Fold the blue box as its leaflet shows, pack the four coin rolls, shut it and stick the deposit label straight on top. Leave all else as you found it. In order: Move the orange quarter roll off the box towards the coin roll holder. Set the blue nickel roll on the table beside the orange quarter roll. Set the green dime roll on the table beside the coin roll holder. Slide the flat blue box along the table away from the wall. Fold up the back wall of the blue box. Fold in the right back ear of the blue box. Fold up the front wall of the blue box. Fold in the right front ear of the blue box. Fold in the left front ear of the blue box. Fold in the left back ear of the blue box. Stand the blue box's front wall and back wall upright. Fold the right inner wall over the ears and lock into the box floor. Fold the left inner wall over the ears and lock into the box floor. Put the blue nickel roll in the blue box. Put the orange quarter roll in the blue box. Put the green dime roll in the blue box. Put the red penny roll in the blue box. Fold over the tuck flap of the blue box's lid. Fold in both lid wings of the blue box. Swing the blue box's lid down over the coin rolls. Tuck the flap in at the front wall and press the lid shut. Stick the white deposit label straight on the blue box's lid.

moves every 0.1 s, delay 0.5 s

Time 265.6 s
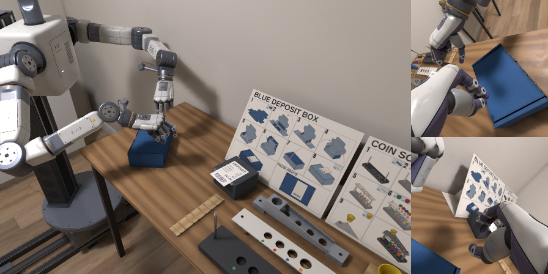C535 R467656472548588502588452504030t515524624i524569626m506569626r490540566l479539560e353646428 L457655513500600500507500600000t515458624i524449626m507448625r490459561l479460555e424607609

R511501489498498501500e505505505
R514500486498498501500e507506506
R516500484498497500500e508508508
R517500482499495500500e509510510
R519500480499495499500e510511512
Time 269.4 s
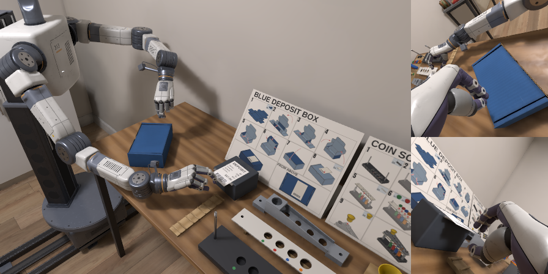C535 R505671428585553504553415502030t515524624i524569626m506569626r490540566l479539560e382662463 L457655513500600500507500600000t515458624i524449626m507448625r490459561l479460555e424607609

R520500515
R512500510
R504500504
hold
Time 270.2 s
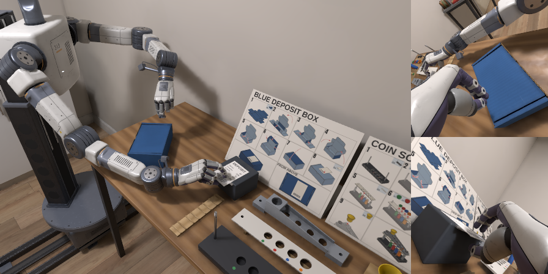C535 R514671435585553504553415502030t515524624i524569626m506569626r490540566l479539560e389658467 L457655513500600500507500600000t515458624i524449626m507448625r490459561l479460555e424607609

Rt500504500i500494500m500494500
Ri500496500
Rt500504500i500496500m500495500
Rt500504500i500495500m500495500
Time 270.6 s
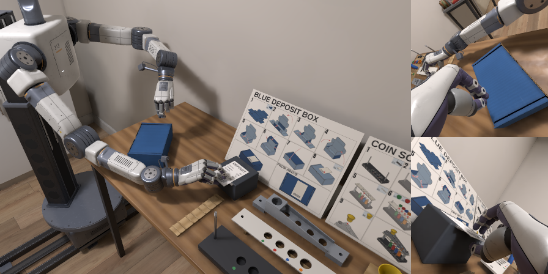C535 R514671435585553504553415502021t515528624i524564626m506564626r490540566l479539560e389658467 L457655513500600500507500600000t515458624i524449626m507448625r490459561l479460555e424607609

Rt500504500m500495500
Rt500504500i500495500m500495500
Rt500504500i500500499m500500499
Rt500505500
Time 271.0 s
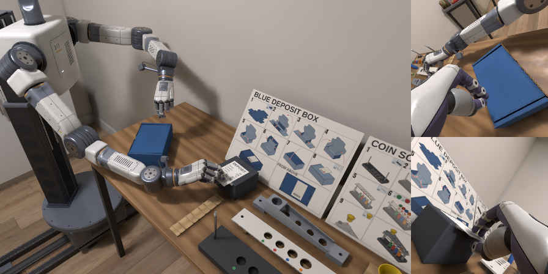C535 R514671435585553504553415502011t515532624i524558625m506558626r490540566l479539560e389658467 L457655513500600500507500600000t515458624i524449626m507448625r490459561l479460555e424607609

Rt500502500i500498500m500497499
Rt500504498i499495499m500494498l500500499
Rt501508497i498492498m500492497r500500497l500500497
Rt501512496m499492497l501500497
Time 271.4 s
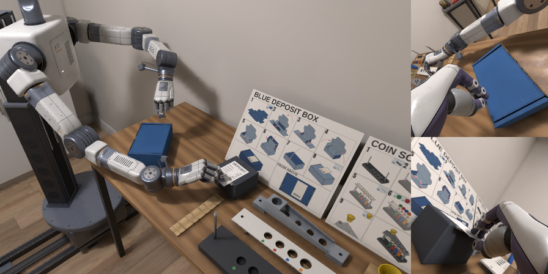C535 R513670435585553504553415502005t515535625i524555626m506555626r490540566l479539560e389658467 L456655513500600500507500600000t515458624i524449626m507448625r490459561l479460555e424607609

R500502500i499494498r500500497
R496498497t501508497r500500497l501501497
R493495494m500493497
R490489491t501506498m500492496r500500497
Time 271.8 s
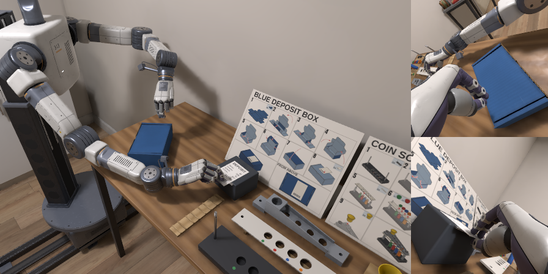C535 R514670435585553504553415502002t515537624i524553625m507554626r490540565l479539559e389658467 L456655513500600500507500600000t515458624i524449626m507448625r490459561l479460555e424607609

R487482489r500500497l500500498
R485476488
R486471490t500508497i498495498m499496498r500501497l500500498e482501479
R487469490e482499477
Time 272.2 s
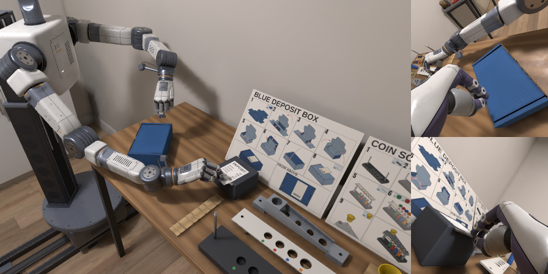C535 R513669434585553504553415503000t516540623i524552625m506554626r490540561l479540555e388658467 L457655513500600500507500600000t515458624i524449626m507448625r490459561l479460555e424607609

R488471491e484498478
R492481494r499501499l500501499
hold
R500499500
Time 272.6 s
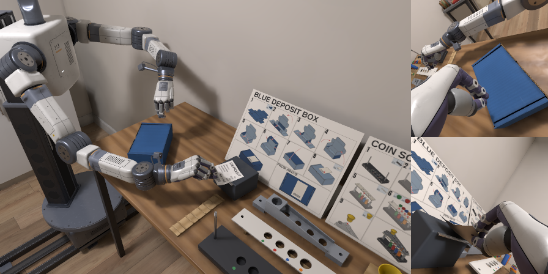C535 R507660430585553503553415502000t516539623i524551625m506551625r490540558l479540553e381660460 L456655512500600500507500600000t515458624i524449626m507448625r490459561l479460555e424607609

Rr500502499l500501499
R500500500
R500500501
R501498503500499500500
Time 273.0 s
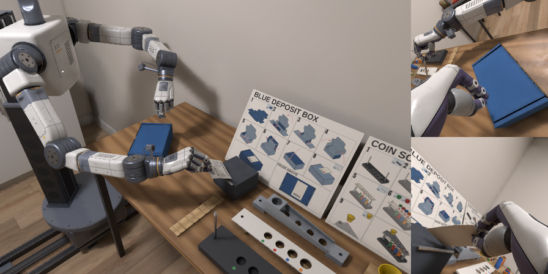C535 R504652427585553504553415502000t515540623i523551625m506551625r490541557l478541552e377660454 L456655513500600500507500600000t515458624i524449626m507448625r490459561l479460555e424607609

R504494508500497500500
R506489513499496500500
R508486518499495500500t499508498
R508484521499495500500
R508485523499495501500e505493496
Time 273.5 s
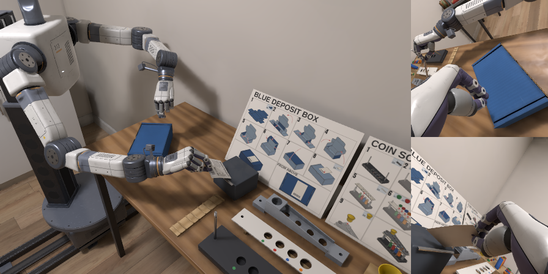C535 R504652428585553504553415503000t515540623i523551625m506551625r490543556l478542551e377660454 L457655513500600500507500600000t515458624i524449626m507448625r490459561l479460555e424607609

R507486523499495501500e503492493
R506487522499496500500e501492490
R505489520e499492488
R504490518499499500500e497490486
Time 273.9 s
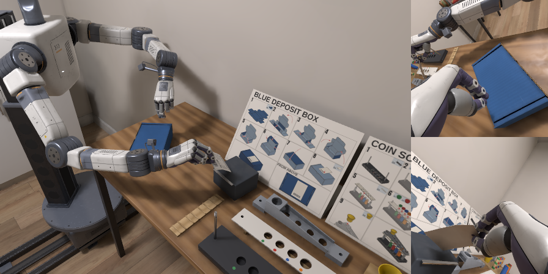C535 R507646435584553509553415507000t515540624i523551625m506551625r490543556l478542551e379658454 L457655513500600500507500600000t515458624i524449626m507448625r490459561l479460555e424607609

R503493515e496488483
R502495512e496487481
R501497509500501501500e495485480
R500497507e495482479
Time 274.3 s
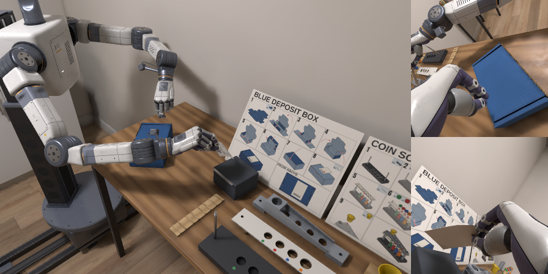C535 R509641444583554512553416511000t515540624i523551625m506551625r490543556l478542551e380654450 L457655513500600500507500600000t515458624i524449626m507448625r490459561l479460555e424607609

R499497506499501500500e496481480
R499499504499501500500e497485485
R500498505499501500500e498490491
R500498504500501500500e499497498
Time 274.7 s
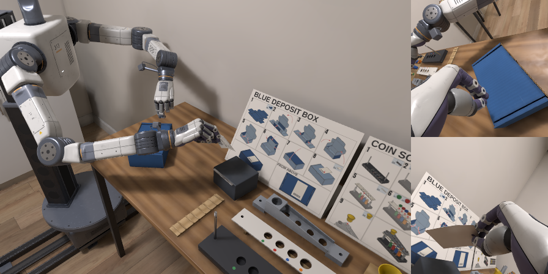C535 R510639449583555511554417511000t515540624i523551625m506551625r490543556l478542551e378649442 L457655513500600500507500600000t515458624i524449626m507448625r490459561l479460555e424607609

R499499504500502501500e499504503
R499499504500502501500e499507505
R499499504499503500500e500508506
R499499502499504500500e499507506
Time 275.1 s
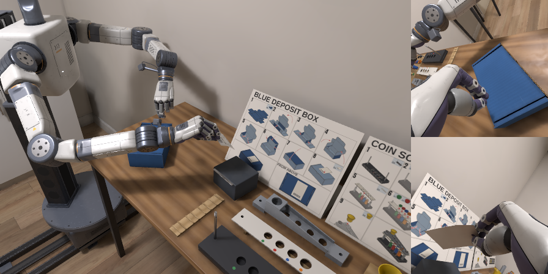C535 R510638451583555509554417512000t515540624i523551625m506551625r490543556l478542551e377643436 L457655513500600500507500600000t515458624i524449626m507448625r490459561l479460555e424607609

R498500502499504501500t498508497m500497498e499507505
R498499501499504501500e499506504
R497500501499505500500e498504502
R497499500499506500500e497502500
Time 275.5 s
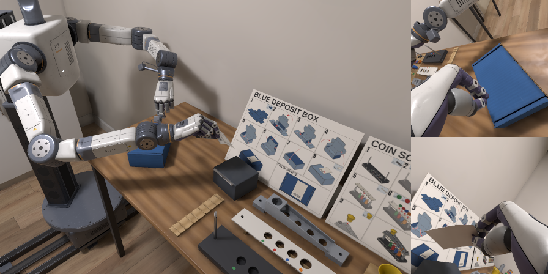C535 R510637452583556507555417511000t515540624i523551625m506551625r490543556l478542551e377645438 L457655513500600500507500600000t515458624i524449626m507448625r490459561l479460555e424607609

R496500499499506501500e497499497
R495500498499506501500e496496494
R494500497499506501500e495491490
R494500497499506500500e495486486
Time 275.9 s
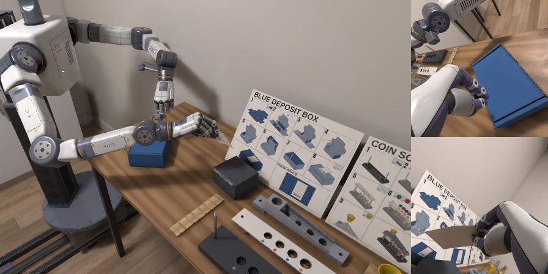C535 R509637453583556501556418508000t515540624i523551625m506552625r490543556l478542551e376647439 L457655513500600500507500600000t515458624i524449626m507448625r490459561l479460555e424607609

R493500496499506500500e495479481
R492501496499506501500e495473478
R490500495500505501500e496470478
R490501495500504501500e496469480
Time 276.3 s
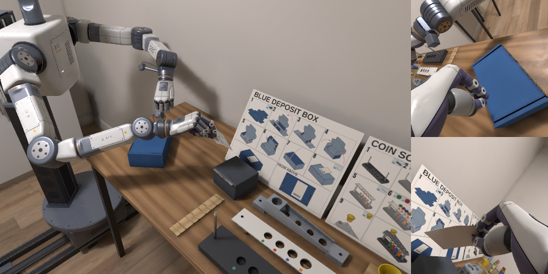C535 R507637452582557493558418505000t515540624i523551625m506552625r490543556l478542551e374646437 L457655513500600500507500600000t515458624i524449626m507448625r490459561l479460555e424607609

R490502495499504501500e496470483
R490502496e496472486
R489502496499502501500e495474487
R488503496e495476489
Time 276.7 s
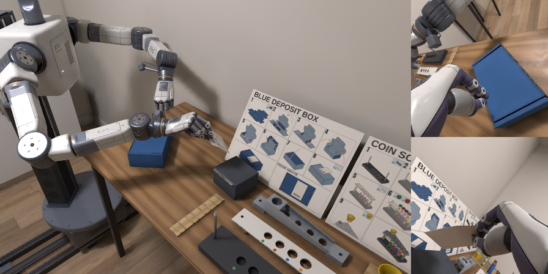C535 R504638450580558486558419501000t515540624i523551625m506552625r490543556l478542551e372636429 L457655513500600500507500600000t515458624i524449626m507448625r490459561l479460555e424607609

R488504497e494478490
R488504498500499501500e495480492
R488504498499499501500e494483493
R488504499499499501500e492485493
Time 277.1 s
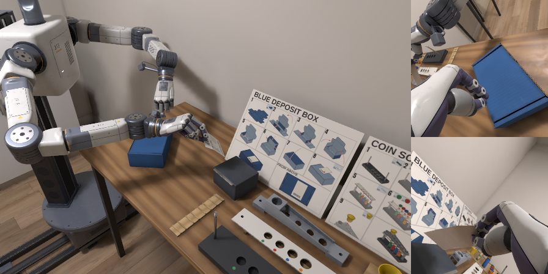C535 R499638448579558482559419499000t515540624i523551625m506552625r490543556l478542551e371624423 L457655513500600500507500600000t515458624i524449626m507448625r490459561l479460555e424607609

R488504499499498501500e493486494
R489504499e493489495
R489504499500498501500e494490496
R490505500500498501500e494491496
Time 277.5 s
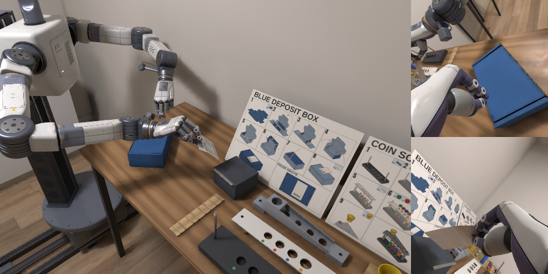C535 R494640447579559481560420500000t515540624i523551625m506552625r490543556l478542551e368616419 L457655513500600500507500600000t515458624i524449626m507448625r490459561l479460555e424607609

R491503500499498501500e495492497
R493503500e496495498
R494503501500499500500e496496498
R496502501500499500500
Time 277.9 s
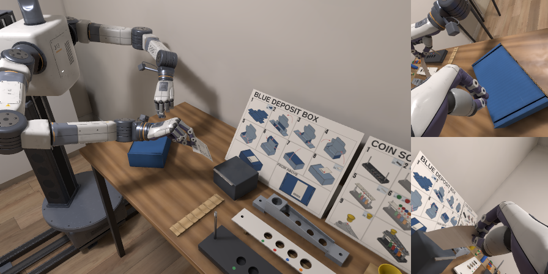C535 R489642446579559483561420502000t515540624i523551625m506552625r490543556l478542551e365611417 L457655513500600500507500600000t515458624i524449626m507448625r490459561l479460555e424607609

hold
hold
hold
R501500501 L501500501
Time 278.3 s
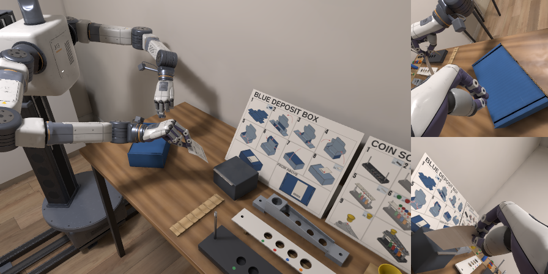C535 R486643447579560484561421504000t515540624i523551625m506552625r490543556l478542551e364609416 L457655513500600500507500600000t515458624i524449626m507448625r490459561l479460555e424607609

R503500503 L502500503 B498499498
R505500506500499500500 L504500506500499500500 B497498497
R507500510 L505500508 B496496495
R510500513500498500500 L507500511500498500500 B496495493
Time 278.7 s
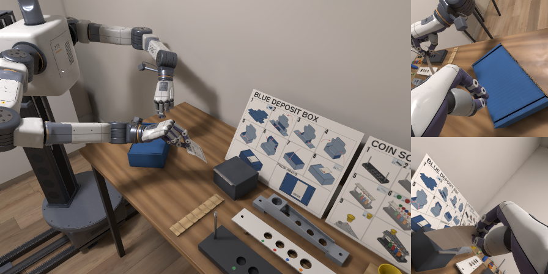C535 R486643447579560484561421504000t515540624i523551625m506552625r490543556l478542551e363608416 L457655513500600500507500600000t515458624i524449626m507448625r490459561l479460555e424607609

R513501516 L509501515 B494493491
R515500519500498500500 L510500518500498500500 B493493490
R516500522500498500500 L511500520500498500500 B492491488
R517499525500497500500 L512499522500497500500 B491490487
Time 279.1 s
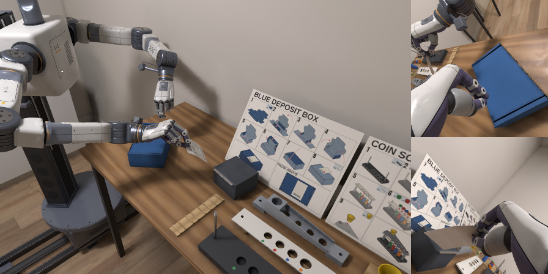C535 R486643447579560484561421505000t515540624i523551625m506552625r490543556l478542551e363609415 L457655513500600500507500600000t515458624i524449626m507448625r490459561l479460555e424607609

R520500527500497500500e524504512 L514500524500497500500 B490489486
R522500529500497500500e525503513 L514500526500497500500 B490489485
R522500530500497500500e527504515 L515500528500497500500 B490488484
R522500532500497500500e527505516 L515500529500497500500 B490487483
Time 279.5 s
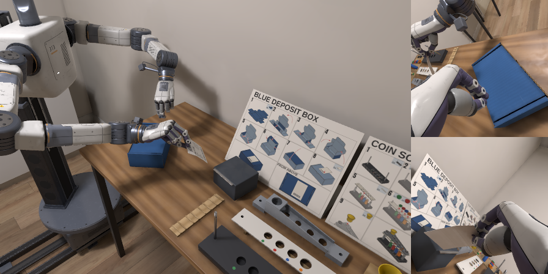C535 R486643447578560484561421505000t515540624i523551625m506552625r490543556l478542551e363611414 L457655513500600500507500600000t515458624i524449626m507448625r490459561l479460555e422608608

R523500532500497500500e527504517 L516500529500497500500 B489487483
R523500531500496500500e526504517 L515500528500497500500 B489487483
R522500533500496500500e526504518 L515500530500496500500 B490486483
R522500532500497500500e526503519 L514500529501496500500 B490487484
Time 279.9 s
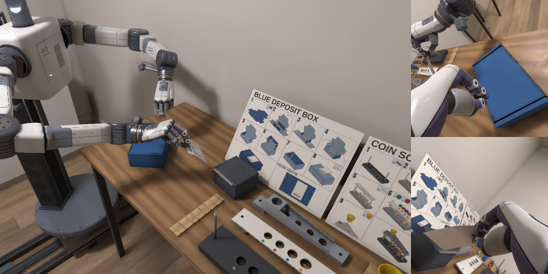C535 R486643447578560484561421504000t515540624i523551625m506552625r490543556l478542551e363613413 L457655513500600500507500600000t515458624i524449626m507448625r490459561l479460555e420608606

R521500530500497500500e523503518 L514501527501497500500 B491488485
R520499530500497499500e522503518 L514500528500497500500 B492488485
R519500528500497500500 L513500525 B492488486
R517501526500498500500 L511500522500498500500e497497515 B492489487
